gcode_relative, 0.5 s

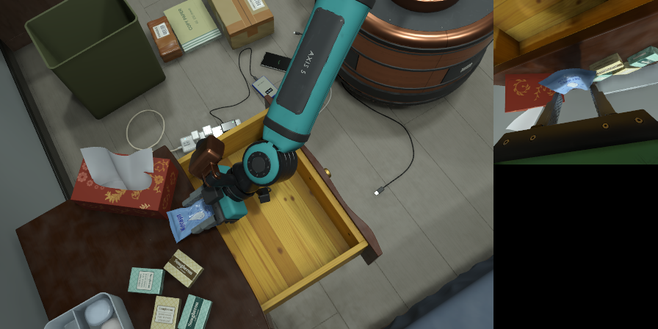R 1000 -429 656, 47 -67 -57, 81 58 0, 53. Camera 1178 -176 1537, -33 -18 -93, -25 96 -10

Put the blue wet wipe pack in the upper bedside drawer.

G91 G1 X-6.9 Y4.1 Z0.0 A0.2 B0.1 C-1.6 S53.1
